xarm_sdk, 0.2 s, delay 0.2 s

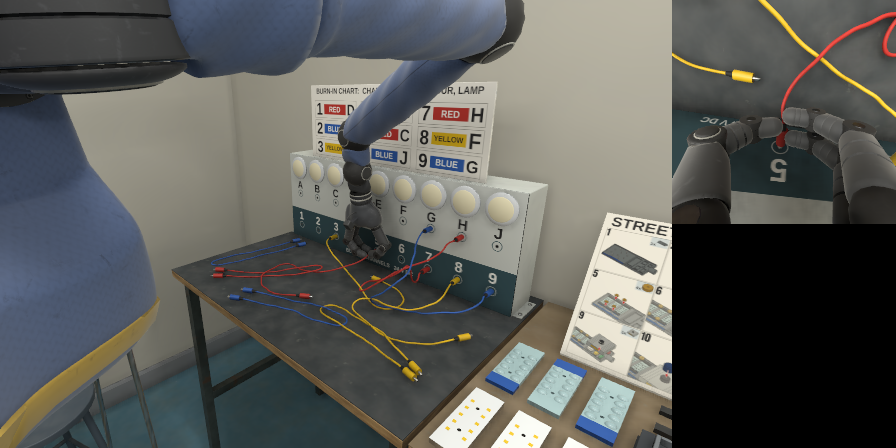R 880 -245 47, 18 -9 -98, 36 93 -2, 0, tips 0 -13 160, 15 7 159, -15 12 160. Base. Camera -148 -495 511, 89 30 -33, 32 -95 -1
arm.set_servo_cartesian([879.9, -245.0, 46.9, -179.0, 11.4, 159.1])
arm.set_gripper_position(2)
arm.move_thumb(0.0, -13.2, 159.5)
arm.move_index(15.2, 7.4, 159.1)
arm.move_middle(-15.2, 12.1, 160.5)
base.move(0.0, 0.0, 0.0)

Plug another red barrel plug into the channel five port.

arm.set_servo_cartesian([890.5, -249.7, 47.8, -179.0, 11.6, 159.0])
arm.set_gripper_position(0)
arm.move_thumb(0.0, -3.2, 153.4)
arm.move_index(15.2, 2.3, 156.1)
arm.move_middle(-15.2, 2.2, 156.5)
base.move(0.0, 0.1, 0.0)
